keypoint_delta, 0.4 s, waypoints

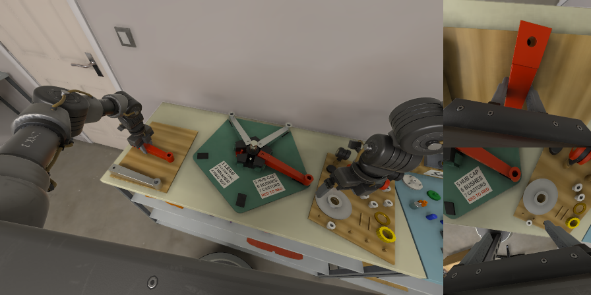R 363 507 221, 0 100 0, 99 0 10, 110. L -375 690 533, 0 100 0, 44 0 90, 34. Base. Head 9 52. Camera 712, 0 79 62, 100 0 0

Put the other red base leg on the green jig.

R500500500 L507489499496501488503501512 B500500500
